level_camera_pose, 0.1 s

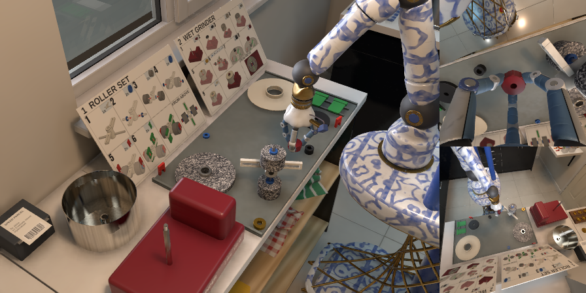R 238 989 1099, 0 100 -1, -99 0 -17, 31, tips 0 -23 145, 21 12 146, -20 11 145. Base. Camera 1961, 1 67 74, 100 -1 0
R559747525500600499401500483031t500500500i500500500m500500500 B500500500

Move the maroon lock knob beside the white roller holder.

R555743525500600499408500461016t500524486i468481478m531483479
